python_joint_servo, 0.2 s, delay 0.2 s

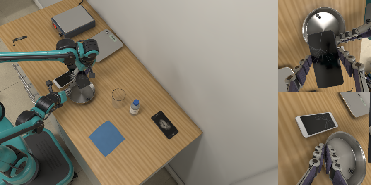R joints -23 -9 139 10 46 139, 424 19 40, 59 38 -71, 75 -57 32, 5. L joints -22 23 101 -6 102 113, 509 16 135, -16 18 -97, -99 -4 15, 69. Torso joints 68. Camera 175 -639 1330, 38 29 -88, 78 -61 13
right.servo_j([-0.397, -0.150, 2.431, 0.171, 0.799, 2.421])
right.gripper.move(0.005)
left.servo_j([-0.382, 0.394, 1.762, -0.111, 1.782, 1.968])
left.gripper.move(0.069)
torso.move(0.068)

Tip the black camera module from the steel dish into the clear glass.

right.servo_j([-0.400, -0.150, 2.430, 0.161, 0.799, 2.428])
right.gripper.move(0.000)
left.servo_j([-0.464, 0.481, 1.768, -0.184, 1.863, 1.705])
left.gripper.move(0.059)
